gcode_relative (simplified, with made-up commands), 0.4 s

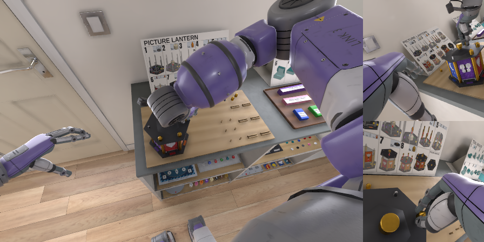R 390 -147 972, 5 -2 -100, 61 -79 5, 5, tips 15 36 124, 24 56 125, 6 56 125, -10 43 56. L 366 207 993, 12 -45 -88, -67 62 -40, 96, tips 15 12 123, 21 -106 124, 4 -106 125, -13 -107 122. Base. Head -21 55. Camera 100 -25 1400, 54 -20 -82, -35 -94 0

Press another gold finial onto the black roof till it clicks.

T1 G91 G1 X0.2 Y0.4 Z-2.1 A0.0 B0.0 C0.0 S0.0
